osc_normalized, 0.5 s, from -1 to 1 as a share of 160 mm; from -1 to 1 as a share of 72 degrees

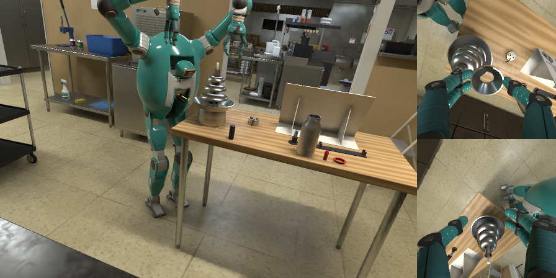R 346 -208 1252, 0 0 -100, -98 22 0, 66, tips 0 -42 145, 12 40 146, -12 41 147. L 430 115 1219, 1 0 -100, 53 85 1, 50, tips 0 36 145, 12 -31 147, -12 -32 147. Base. Camera 1485 -851 1336, -71 58 -40, 59 80 10

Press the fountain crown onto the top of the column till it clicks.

[0.000, 0.000, 0.000, 0.000, 0.000, 0.000, -0.04, 0.000, 0.000, 0.000, 0.000, 0.000, 0.000, 0.000, 0.000, 0.000, -0.172, -0.451, -0.082, -0.001, 0.001, 0.026, 0.44, 0.000, 0.000, 0.000, 0.000, 0.000, 0.000, 0.000, 0.000, 0.000, 0.000, 0.000, 0.000]
